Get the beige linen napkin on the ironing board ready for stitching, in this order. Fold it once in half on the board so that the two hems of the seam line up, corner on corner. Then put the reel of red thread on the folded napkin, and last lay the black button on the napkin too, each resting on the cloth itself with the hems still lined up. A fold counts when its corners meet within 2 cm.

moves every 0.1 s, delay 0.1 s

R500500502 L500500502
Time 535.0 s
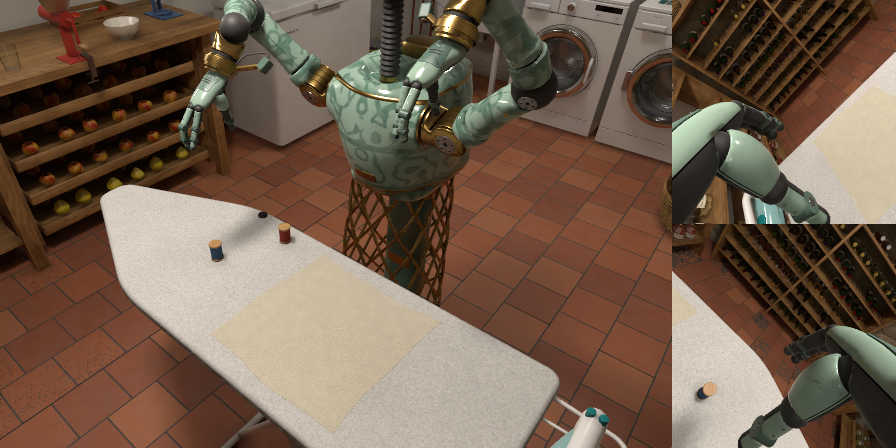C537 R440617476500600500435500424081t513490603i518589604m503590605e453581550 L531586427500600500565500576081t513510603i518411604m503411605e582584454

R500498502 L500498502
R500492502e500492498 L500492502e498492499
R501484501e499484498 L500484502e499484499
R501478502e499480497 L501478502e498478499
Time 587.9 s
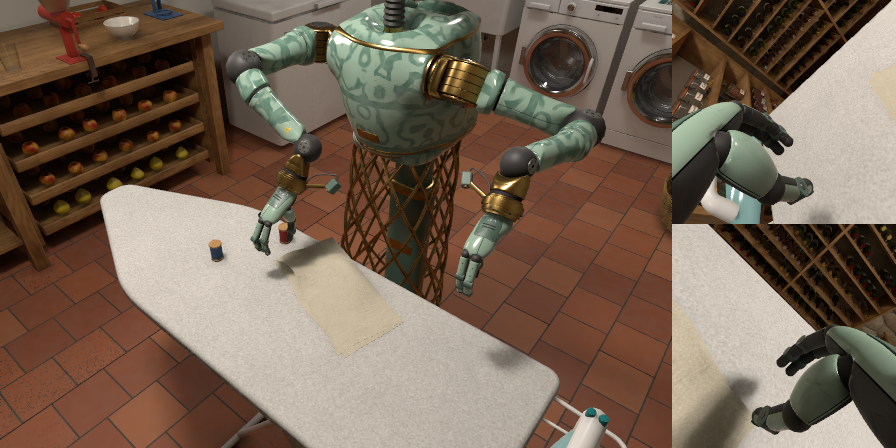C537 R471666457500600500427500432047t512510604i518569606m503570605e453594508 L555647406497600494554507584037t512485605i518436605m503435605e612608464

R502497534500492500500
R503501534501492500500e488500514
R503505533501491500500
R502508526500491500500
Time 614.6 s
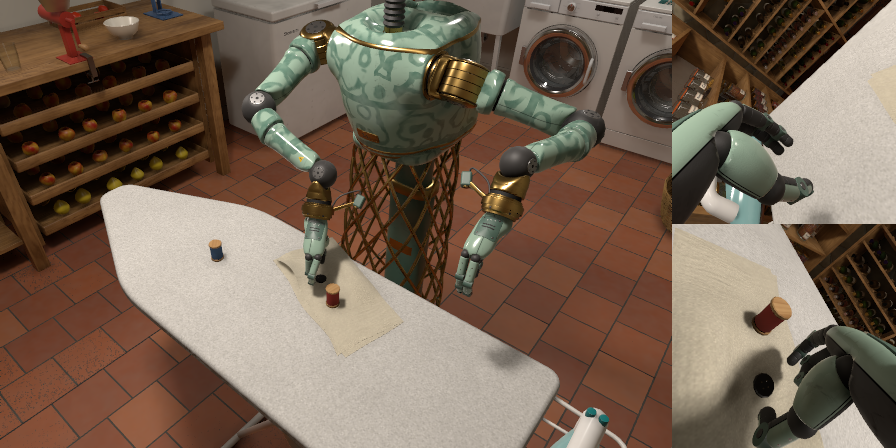C537 R491678447500600501474501403035t512507594i513573595m505537562e459617508 L555647406497600494554507584037t512485605i518436605m503435605e612608464

R492456523500506500500
R490458531500507500500
R488464536500508500500e480482516
R488473535500508500500e484489516
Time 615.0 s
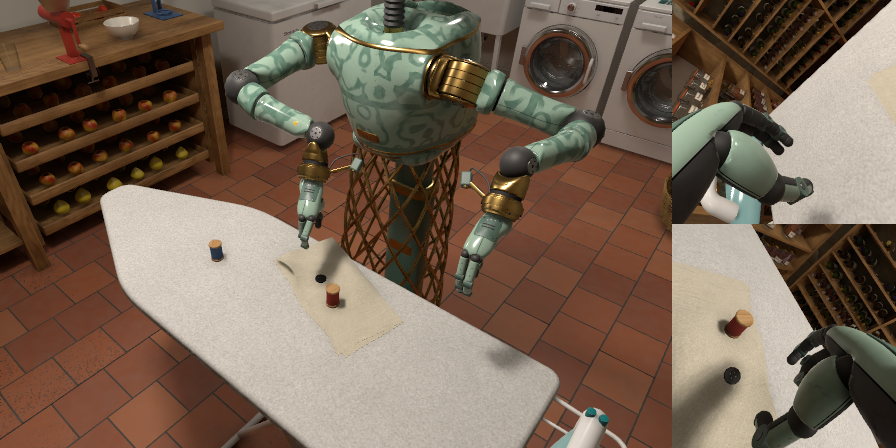C537 R488660456500600500468500405038t513505595i513574596m505537562e450606512 L555647406497600494554507584037t512485605i518436605m503435605e612608464

R490481530500507500500
R494491517
R499498506501502500500
hold
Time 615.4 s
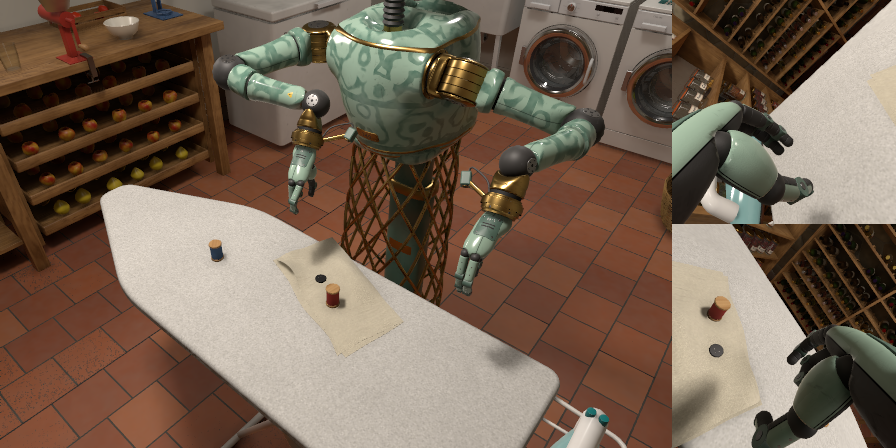C537 R484652467500600499459499409038t513505595i513574596m505537562e445602518 L555647407497600494554507584037t512485605i518436605m503435605e612608464

R500500501
hold
hold
hold
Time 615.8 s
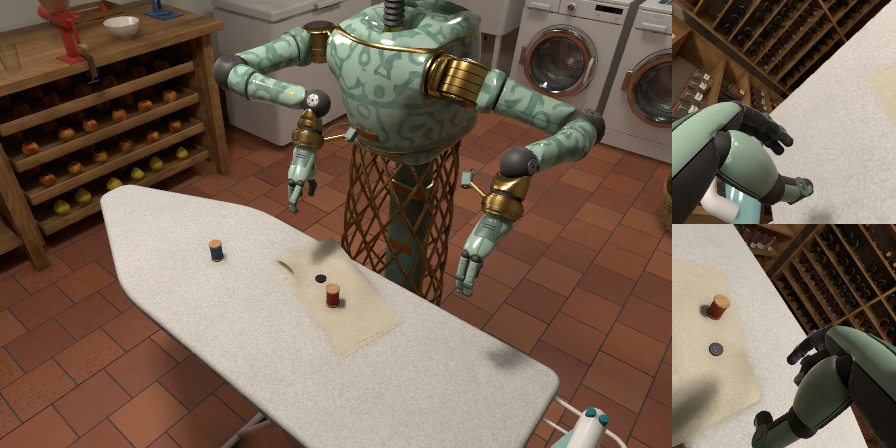C537 R484652467500600500458500409038t513505595i513574596m505537562e445602518 L555647406497600494554507584037t512485605i518436605m503435605e612608464

hold
hold
hold
hold
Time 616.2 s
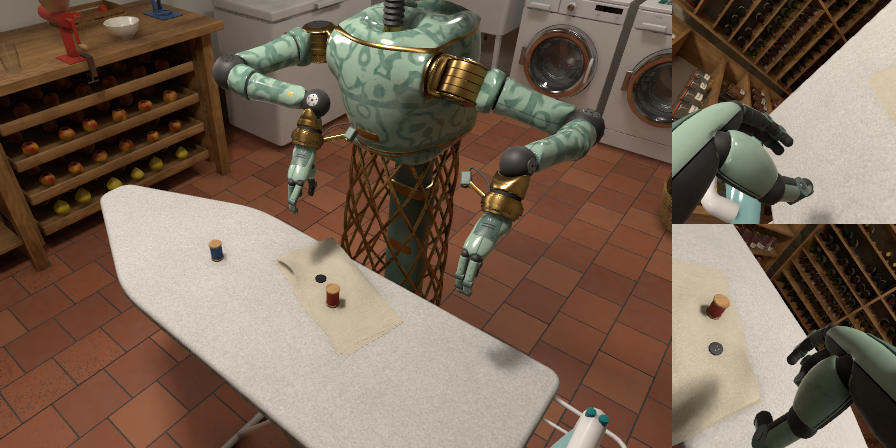C537 R484652468500600500458500409038t513505595i513574596m505537562e445602518 L555647407497600494554507584037t512485605i518436605m503435605e612608464

hold
hold
hold
hold
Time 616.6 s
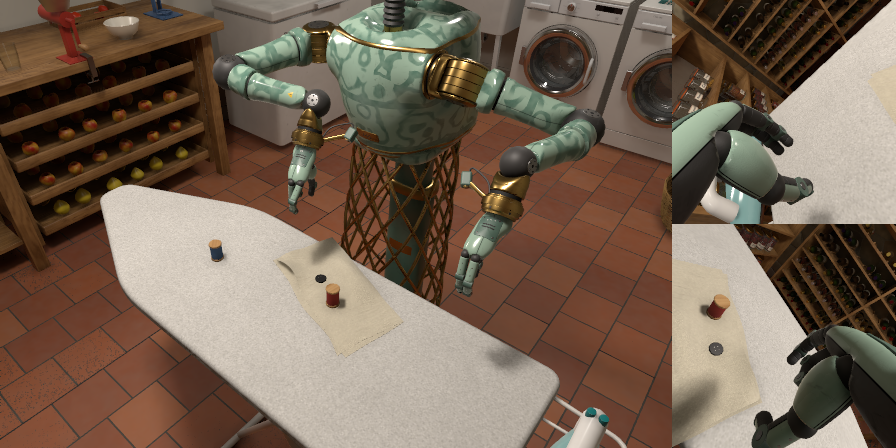C537 R484652467500600500458500409038t513505595i513574596m505537562e445602518 L555647406497600494554507584037t512485605i518436605m503435605e612608464

hold
hold
hold
hold
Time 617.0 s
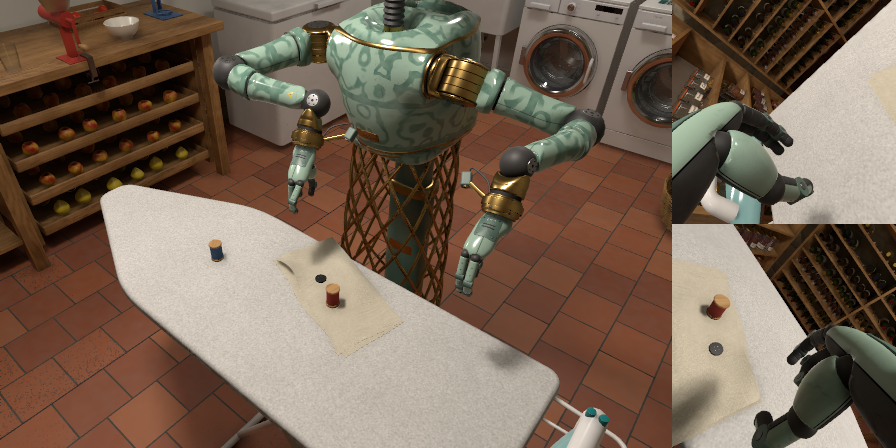C537 R484652468500600500458500409038t513505595i513574596m505537562e445602518 L555647406497600494554507584037t512485605i518436605m503435605e612608464

done
